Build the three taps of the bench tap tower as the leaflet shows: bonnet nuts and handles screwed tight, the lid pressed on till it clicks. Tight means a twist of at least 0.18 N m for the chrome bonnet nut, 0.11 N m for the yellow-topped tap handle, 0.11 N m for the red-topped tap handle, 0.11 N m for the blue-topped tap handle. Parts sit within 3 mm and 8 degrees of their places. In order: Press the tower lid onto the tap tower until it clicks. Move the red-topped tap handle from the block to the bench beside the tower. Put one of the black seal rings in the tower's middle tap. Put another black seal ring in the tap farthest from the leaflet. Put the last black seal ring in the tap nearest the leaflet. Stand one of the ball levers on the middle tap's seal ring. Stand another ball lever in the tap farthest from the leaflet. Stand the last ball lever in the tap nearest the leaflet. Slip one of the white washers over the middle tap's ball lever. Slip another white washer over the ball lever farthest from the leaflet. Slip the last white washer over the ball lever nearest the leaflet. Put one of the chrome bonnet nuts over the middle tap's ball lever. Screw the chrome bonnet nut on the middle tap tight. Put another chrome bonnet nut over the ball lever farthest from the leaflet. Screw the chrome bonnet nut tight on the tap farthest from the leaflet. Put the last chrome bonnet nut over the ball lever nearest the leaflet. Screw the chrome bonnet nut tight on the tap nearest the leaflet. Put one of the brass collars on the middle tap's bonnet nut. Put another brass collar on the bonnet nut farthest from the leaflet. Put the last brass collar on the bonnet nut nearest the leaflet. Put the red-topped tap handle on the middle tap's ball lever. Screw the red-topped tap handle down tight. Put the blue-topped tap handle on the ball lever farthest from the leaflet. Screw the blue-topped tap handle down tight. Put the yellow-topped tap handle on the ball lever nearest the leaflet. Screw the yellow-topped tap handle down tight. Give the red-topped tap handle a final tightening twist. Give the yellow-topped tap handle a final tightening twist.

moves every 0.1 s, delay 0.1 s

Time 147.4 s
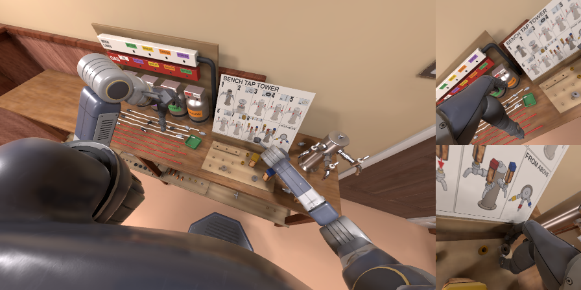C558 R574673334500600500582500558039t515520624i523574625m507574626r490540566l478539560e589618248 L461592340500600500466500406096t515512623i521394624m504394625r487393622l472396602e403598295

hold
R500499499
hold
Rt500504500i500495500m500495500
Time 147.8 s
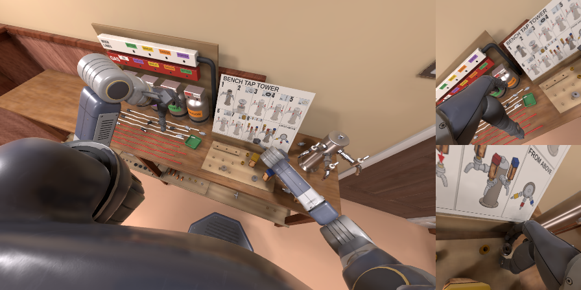C558 R574673334500600500582500558039t515520624i523574625m507574626r490540566l478539560e590617248 L461592340500600500466500406096t515512623i521394624m504394625r487393622l472396602e403598295

Rt500505500m500494500
Ri500495500m500494500
Rt500504500i500495500m500494500
Rt500504500i500495500m500494500
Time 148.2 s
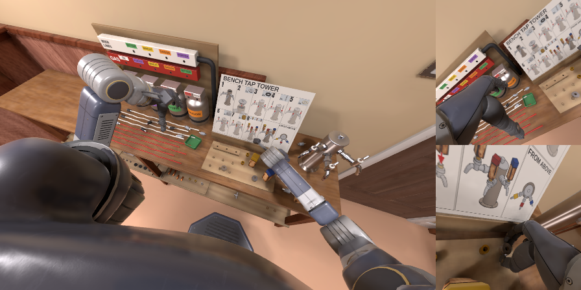C558 R574673334500600500582500558028t515525624i523569626m507567626r490540566l478539560e590617248 L461592340500600500466500406096t515512623i521394624m504394625r487393622l472396602e403598295

Rt500501500i500494500m500497500
Rt500499500i500497500m500500499
Rt500506499i500498499m500496498r500500499l501500499
Rt501513497i499497498m499494497r500500497l501500497
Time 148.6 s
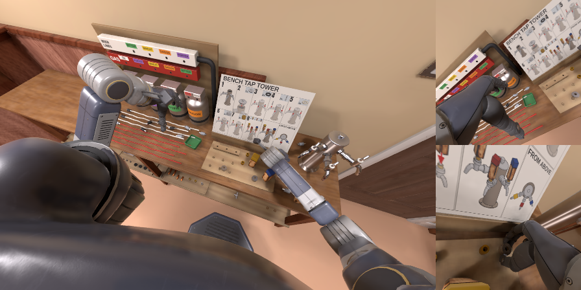C558 R574673334500600500582500558026t515524625i524565626m507565626r490540566l478539560e590617248 L461592340500600500466500406096t515512623i521394624m504394625r487393622l472396602e403598295

Rt501510498i500498499m500495499
R501499499t501510498i499496499r500500497l501500497
R501493499t500510498m500495499r500500497l501500497
R500484499500498500500r500500497
